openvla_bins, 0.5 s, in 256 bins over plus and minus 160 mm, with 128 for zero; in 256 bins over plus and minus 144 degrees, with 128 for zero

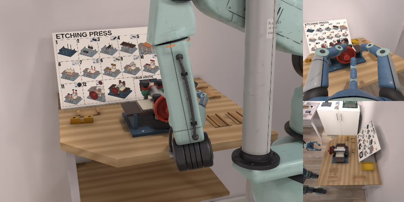R 89 -6 912, 2 -44 90, 82 52 24, 40, tips 0 -28 146, 24 14 147, -24 14 147. Base. Camera 482, -2 -93 -36

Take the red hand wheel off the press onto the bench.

119 147 146 127 122 123 72 128 128 128 128 128 128 128 128 128 128 128 128
